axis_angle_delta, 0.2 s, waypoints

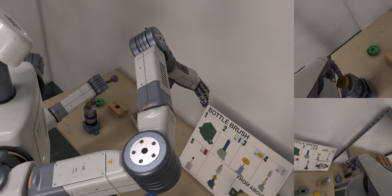R 518 58 1412, 0 0 -100, 100 0 0, 96, tips 15 -12 123, 21 106 124, 4 106 125, -13 107 122, -28 104 102. L 230 575 948, 0 0 -100, 55 -84 -1, 12, tips 18 -28 106, 17 -65 108, 7 -43 66, -9 -40 59, -21 -40 54. Base. Camera 299 -742 2116, 11 75 -65, 99 -12 3

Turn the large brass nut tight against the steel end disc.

right position: 0.0 0.1 0.0; rotation: -0.75 -0.65 -0.14 0.1
left position: 0.0 0.1 0.0; rotation: 0.00 0.00 -1.00 29.0; gripper: 0.0; thumb: 0.0 -0.6 -0.2; index: 0.1 0.8 -0.3; middle: 0.0 0.0 -0.3; ring: 0.0 -0.1 -0.2; little: 0.0 -0.1 -0.2
base: 0.0 0.0 0.0
